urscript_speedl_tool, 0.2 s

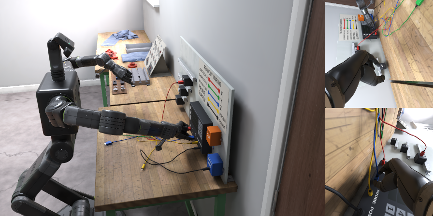R 118 839 1343, 81 55 19, -25 5 97, 7, tips 17 33 124, 16 63 125, 6 45 63, -10 43 56, -22 41 51. L -227 714 1818, 62 71 35, -50 0 87, 19, tips 15 -23 125, 15 -70 126, 7 -44 74, -10 -40 66, -22 -39 59. Base. Camera 908, -1 44 90, 100 3 0

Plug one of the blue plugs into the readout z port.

speedl(in_tool([0.002, 0.001, 0.002, 0.02, 0.01, 0.07]), a=5) # right
rq_move(255) # right
set_thumb([0.000, 0.010, -0.005]) # right
set_index([0.001, -0.010, -0.003]) # right
set_middle([0.000, 0.000, 0.000]) # right
set_ring([0.000, 0.000, 0.000]) # right
set_little([0.000, 0.000, 0.000]) # right
speedl(in_tool([0.000, 0.000, 0.000, 0.00, 0.00, 0.00]), a=5) # left
rq_move(205) # left
set_thumb([0.000, 0.000, 0.000]) # left
set_index([0.000, 0.000, 0.000]) # left
set_middle([0.000, 0.000, 0.000]) # left
set_ring([0.000, 0.000, 0.000]) # left
set_little([0.000, 0.000, 0.000]) # left
set_base([0.000, 0.000, 0.00])
